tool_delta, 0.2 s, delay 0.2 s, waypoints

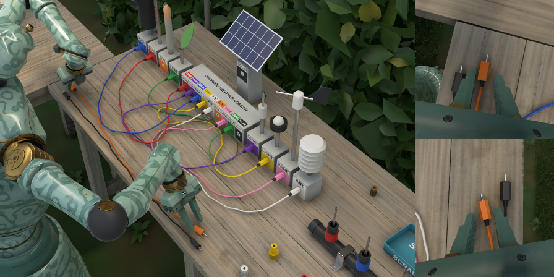R -85 1404 1079, 35 88 -32, -66 -1 -75, 27. L -516 1403 1691, -27 89 37, 80 0 59, 27. Base. Camera 2279, -2 71 71, 100 3 0

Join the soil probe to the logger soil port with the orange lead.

R500500517501500500499 L500500518499501502500 B500500500
